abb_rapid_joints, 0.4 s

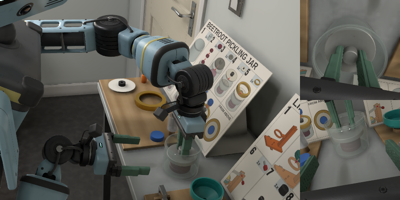R joints 32 9 -54 136 -54 -75 -135, 436 -65 66, 98 -2 -17, -2 -100 -1, 110. L joints 124 -3 -95 63 -84 88 -114, 556 -61 68, 0 0 -100, -1 100 0, 23. Torso joints 371. Base. Camera 228 -792 690, 25 82 -52, 97 -25 8
T_ROB_R: MoveAbsJ [31.6,9.3,-54.1,136.2,-54.1,-75.0,-135.0], vmax, fine, tool0;
T_ROB_R: g_MoveTo 110.0;
T_ROB_L: MoveAbsJ [124.2,-2.9,-94.8,62.8,-83.7,87.7,-114.1], vmax, fine, tool0;
T_ROB_L: g_MoveTo 23.0;
Set_torso [371.3];
Set_base [0.0,0.0,0.0];

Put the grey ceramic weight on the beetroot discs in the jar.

T_ROB_L: MoveAbsJ [124.1,-2.8,-94.8,62.9,-83.7,87.7,-114.1], vmax, fine, tool0;
T_ROB_L: g_MoveTo 34.0;
Set_base [0.0,0.1,0.0];
